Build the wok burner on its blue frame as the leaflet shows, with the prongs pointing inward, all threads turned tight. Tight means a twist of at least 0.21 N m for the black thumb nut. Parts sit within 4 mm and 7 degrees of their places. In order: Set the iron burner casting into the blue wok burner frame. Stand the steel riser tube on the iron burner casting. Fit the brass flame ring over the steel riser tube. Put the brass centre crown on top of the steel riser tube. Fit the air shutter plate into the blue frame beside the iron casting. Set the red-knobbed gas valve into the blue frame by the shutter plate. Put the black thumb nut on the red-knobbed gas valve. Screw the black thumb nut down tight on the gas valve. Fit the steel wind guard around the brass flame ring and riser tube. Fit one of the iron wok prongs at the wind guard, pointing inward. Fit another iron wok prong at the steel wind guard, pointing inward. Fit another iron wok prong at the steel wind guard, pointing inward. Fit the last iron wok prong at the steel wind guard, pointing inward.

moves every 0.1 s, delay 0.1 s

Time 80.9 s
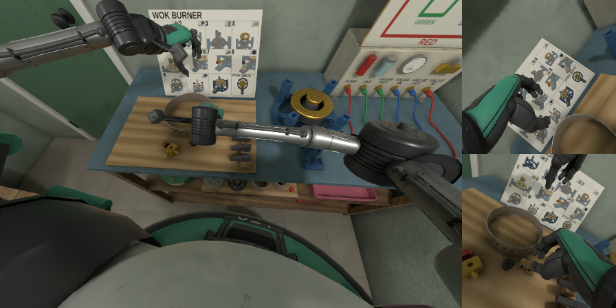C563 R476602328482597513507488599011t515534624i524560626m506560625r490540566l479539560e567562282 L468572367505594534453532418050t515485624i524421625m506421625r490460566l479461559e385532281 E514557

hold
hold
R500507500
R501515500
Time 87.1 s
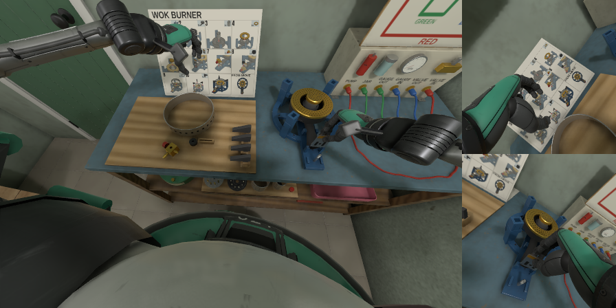C563 R570597315488599512511489599000t515540624i524552626m506553625r490543556l478542550e628538220 L468572367504594534453532418050t515485624i524421625m506421625r490460566l479461559e384532281 E514557

hold
R500502500500499500500
R499504500501497500500
R499504500
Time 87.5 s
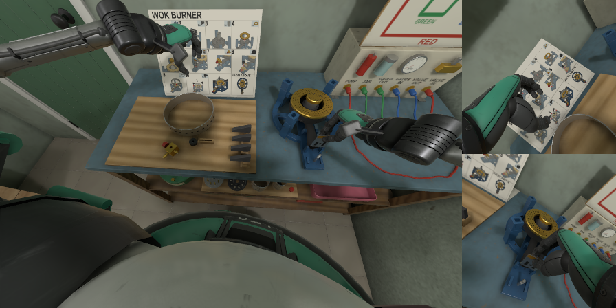C563 R571598315488599512510489599000t515540624i524552626m506553625r490543556l478542550e628538220 L468572367504594534453532418050t515485624i524421625m506421625r490460566l479461559e384532281 E514557

R500502500
R500503500
R500504500
hold
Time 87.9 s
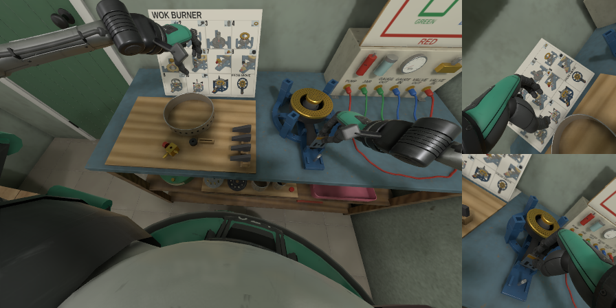C563 R570599315488598513509488599000t515540624i524552626m506553625r490543556l478542550e628538220 L468572367504594534453532418050t515485624i524421625m506421625r490460566l479461559e384532281 E514557

hold
hold
R500505500
R500511500500500501500
R500515499
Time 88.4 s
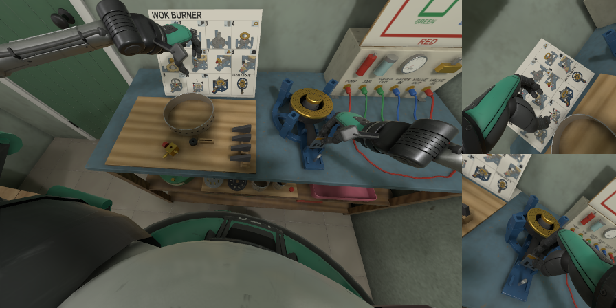C563 R570600315488598513509488599000t515540624i524552626m506553625r490543556l478542550e628539220 L468572367504594534453532418050t515485624i524421625m506421625r490460566l479461559e384532281 E514557

R500514499
R500510500
R500506500t502515495i498493497m499493497
Rt501505498i499497499m500498499
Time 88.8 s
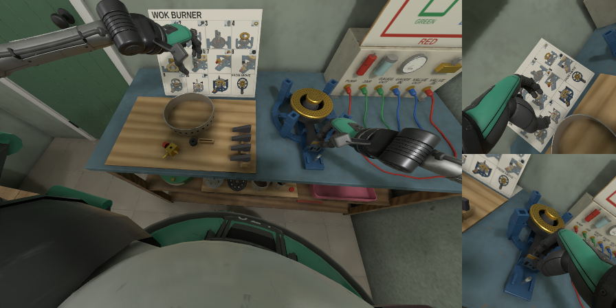C563 R570606315487598513509488599000t515540624i524552626m506553625r490543556l478542550e627540221 L468572367504594534453532418050t515485624i524421625m506421625r490460566l479461559e384532281 E514557

Rt500499500i500501500m500501500
R500499500t500499500i500501500m500501500
Rt500499500i500502500m500502500
Rt500498500i500502500m500502500
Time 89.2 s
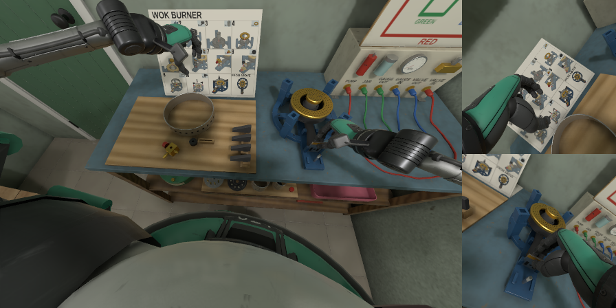C563 R570606315487598513509488599001t515538624i524554626m506554626r490543556l478542550e627541221 L468572367505594534453532418050t515485624i524421625m506421625r490460566l479461559e384532281 E514557

Rt500496500i500506500m500505500r500499501l500499501
Rr500499502l501497503
Rt500499500i500503500r500498506l500499504
R500497500r500499504l500499503 L500500499500501501500t500497500i500503500m500502500
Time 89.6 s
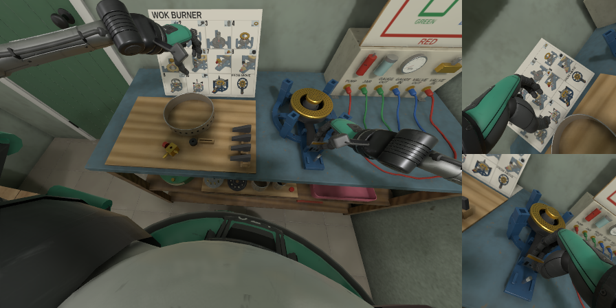C563 R570606315487598513509488599010t515534624i524559626m506559626r490542557l478540552e627541221 L468572367504594534453532418050t515485624i524421625m506421625r490460566l479461559e384532281 E514557

R502486501501499499500r500497504l501500505 L498502497499505502500i500501500m500501500
R505473504502497497500t500498500i500501500m500502500r500498504 L497504494499511504500t500490499i499504500m500504500r500500498l500500499
R511465510504494494500t500495500i500505500m500505500l501500504 L495506491499515506500t500499500i500501500m500500501r500499500l500501500
R517464517506491491500l500500502 L495507490499517506500t500493499i500505499m500504499r500500499l500500499
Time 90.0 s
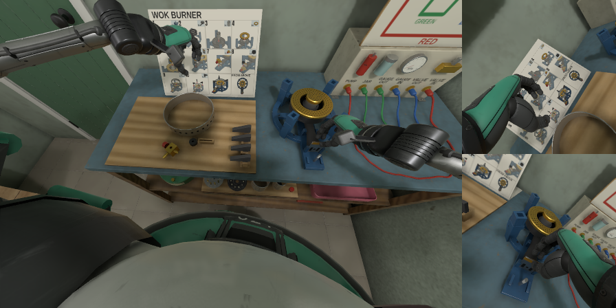C563 R571601316488598514507487599011t515534624i524560626m506560626r490539563l479539557e628539220 L468573366504594533446530421044t515481624i524423625m506423625r490460566l479461559e384531280 E514557

R522466521507488490500r500501501 L495508490499518506500t500503501i500501500m500501500r500500501l500500501
R524469522507487490500r500501501 L495508491498518506500
R525471523507487490500r500501501 L495508490498518506500i500498501
R524472523506487489500 L495507490499518506500t500502500
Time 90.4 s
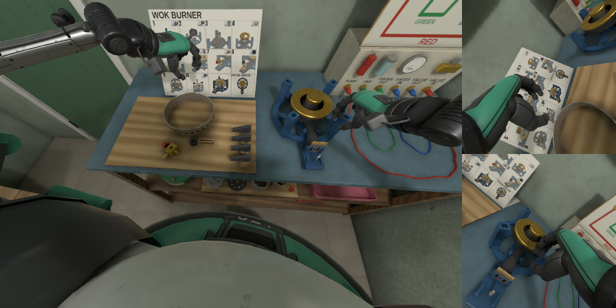C563 R580587324499598522490478597020t515530624i524565626m506564626r490540565l479539559e628535218 L466576362504595531426523437041t515480624i523425625m506425625r490460566l478461560e382531277 E514557

R524472523505487489500 L495507490499518506500
R524474522505488490500 L495507490499518506500
R521479519504490492500 L495508490499518506500
R515485514503492493500 L495508490499519506500
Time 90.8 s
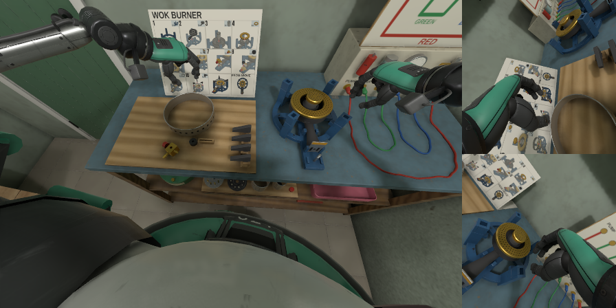C563 R590576334508595529469474592020t515530624i524565626m506564626r490540566l479539559e628534220 L464579358503596529411516457043t515482625i524424626m506425625r490460566l478461560e381531275 E514557

R508492507 L495507490499519505500
R503497502 L496507490499518505500
L496507490499518505500
L495507490499518505500
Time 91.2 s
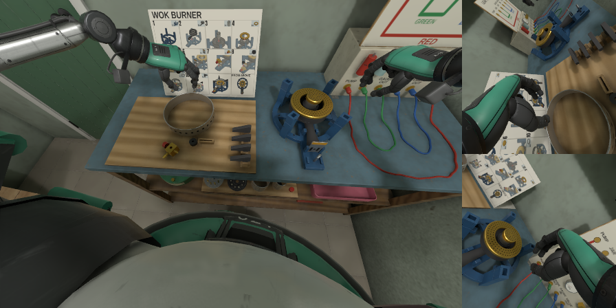C563 R594572338511594533461474588020t515530624i524565626m506564626r490540566l479539559e628533222 L462582354503596527403509478043t515482625i524424626m506425625r490460566l478461560e381531276 E514557

R500500500 L495507490498519505500
L495508490498519505500
L495508490498518505500
L495508490499518505500
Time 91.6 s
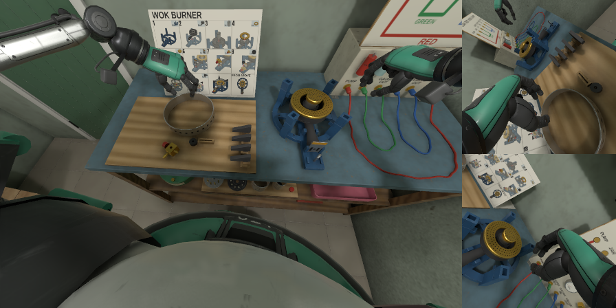C563 R594572338512594533461474588020t515530624i524565626m506564626r490540566l479539559e628533222 L460586350503597524400502507043t515482625i524424626m506425625r490460566l478461560e383532278 E514557

L496507491498518505500
L495507490498518505500
L495507491498518504500
L495507490498519504500
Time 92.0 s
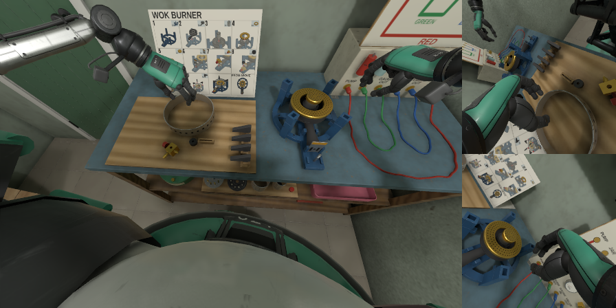C563 R594572338512594533461474588020t515530624i524565626m506564626r490540566l479539559e628533222 L458589346503598522405495532043t515482625i524424626m506425625r490460566l478461560e384533281 E514557

L495507490498518504500e505499508
L496507491498517504500
L497504494499511503500
hold
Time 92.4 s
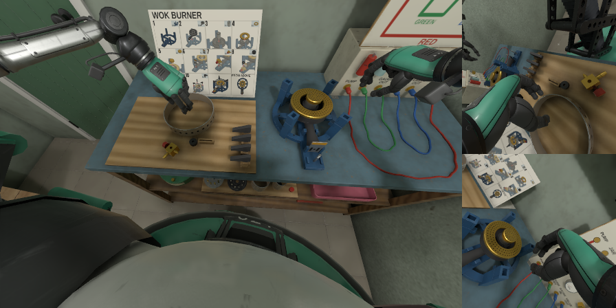C563 R594572338512594533461474588020t515530624i524565626m506564626r490540566l479539559e628533222 L456592342503598519415492553043t515482625i524424626m506425625r490460566l478461560e386533284 E514557

hold
hold
L498503496499507501500
L497506493498514503500
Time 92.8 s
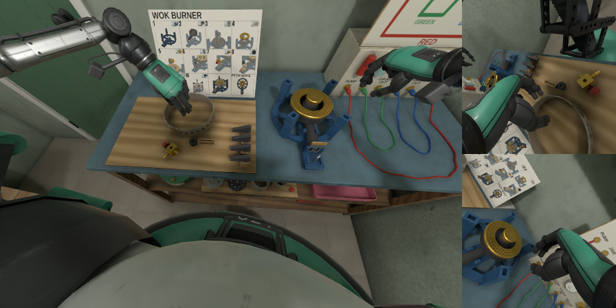C563 R594572338512594533461474589020t515530624i524565626m506564626r490540566l479539559e628533222 L456592341502598518419491559043t515482625i524424626m506425625r490460566l478461560e386533284 E514557

L496508491497518503500
L495507491497519503500
L495507490497519503500
L495507490498519504500
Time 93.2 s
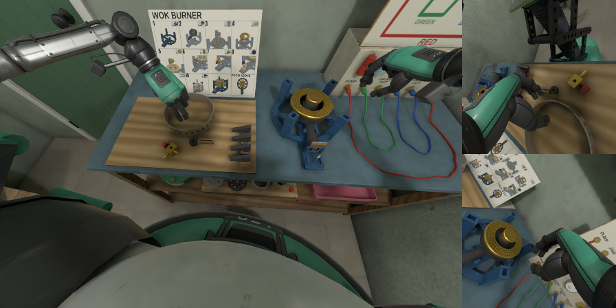C563 R594572338512594533461474589020t515530624i524565626m506564626r490540566l479539559e628533222 L454595338503599515432490573043t515482625i524424626m506425625r490460566l478461560e389535287 E514557

L495508490498518503500
L495508490497518503500
L495508490497518503500
L496507491497519503500
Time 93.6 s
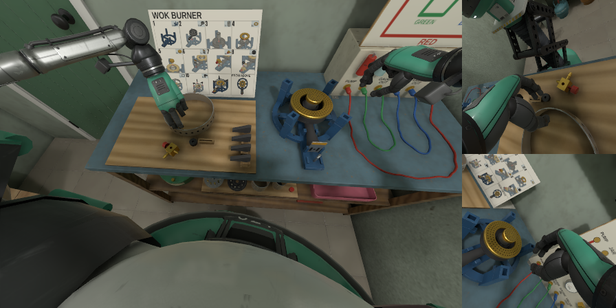C563 R594572338512594533461474588020t515530624i524565626m506564626r490540566l479539559e628533222 L452598333502599511457491590043t515482625i524424626m506425625r490460566l478461560e391536290 E514557

L496507491497519502500e506500507
L495507490497519502500
L495507490497518502500
L495507490497518502500
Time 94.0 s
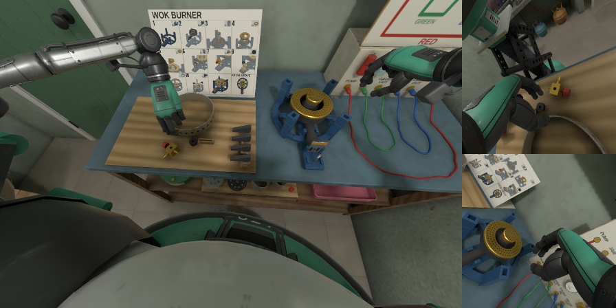C563 R594572338512594533461474589020t515530624i524565626m506564626r490540566l479539559e628533222 L450601329501600507483493598043t515482625i524424626m506425625r490460566l478461560e393536293 E514557

L496507491496518501500
L495507491496519501500
L496507490497519501500
L495507490497519501500
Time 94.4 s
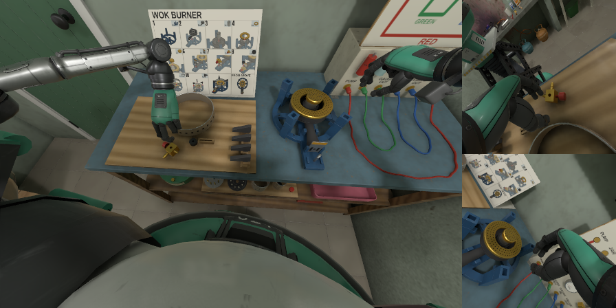C563 R594572338512594533461474588020t515530624i524565626m506564626r490540566l479539559e628533222 L448604325501600502509498600043t515482625i524424626m506425625r490460566l478461560e395538295 E514557

L495507490497518501500
L495508491497518500500
L496508491497518500500
L496507491497518500500e502500502
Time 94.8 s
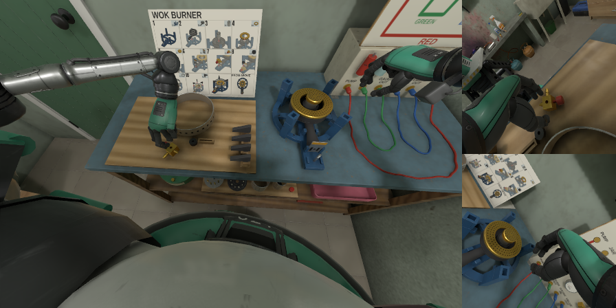C563 R594572338512594533461474588020t515530624i524565626m506564626r490540566l479539559e628533222 L446608321500600498535502594043t515482625i524424626m506425625r490460566l478461560e396539295 E514557

L496506491497517500500e502499502
L496505493498514500500
L498503496498508500500
hold
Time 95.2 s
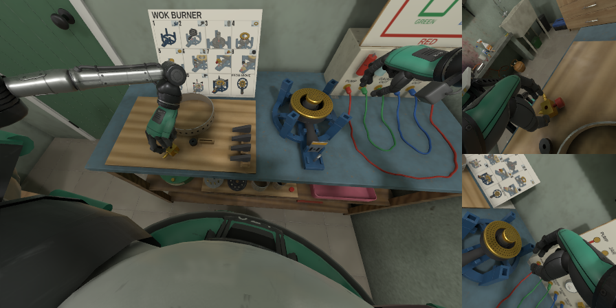C563 R594572338512594533461474588020t515530624i524565626m506564626r490540566l479539559e628533222 L444610318500600494556505583043t515482625i524424626m506425625r490460566l478461560e397540296 E514557

L500500499500500500500
hold
hold
L501507500
